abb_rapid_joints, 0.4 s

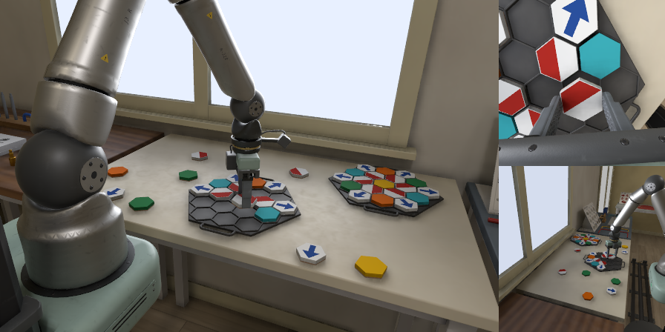R joints -1 26 -24 128 21 30 20, 409 -133 891, 0 0 -100, -86 -50 0, 53. Torso joints 535. Base. Camera -302 -412 1295, 86 33 -39, 37 -93 3
MoveAbsJ [-0.7,26.3,-23.7,127.7,21.3,29.9,20.4], vmax, fine, tool0;
g_MoveTo 52.9;
Set_torso [534.8];
Set_base [0.0,0.0,0.0];

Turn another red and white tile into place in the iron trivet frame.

MoveAbsJ [-0.6,26.6,-23.7,127.5,21.3,29.8,20.4], vmax, fine, tool0;
g_MoveTo 44.8;
